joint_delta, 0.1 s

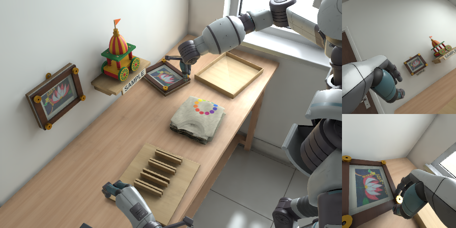R joints 100 47 -102 92 47 -87 119, 771 -358 54, -1 -1 -100, 43 -91 1, 36, tips 22 30 153, 34 86 154, 9 86 155. L joints 123 113 -130 129 -81 -20 151, 534 472 248, 75 -16 -64, -63 13 -77, 24, tips 21 -35 153, 30 -80 155, 6 -80 155. Torso joints 490. Base. Camera 115 820 1112, 38 -60 -71, -85 -53 -1

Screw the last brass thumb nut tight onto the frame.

R520566467559439678302501t500501500i499501500m500500500 L500501503501504502497499t500500500m500500500 T499 B500500500
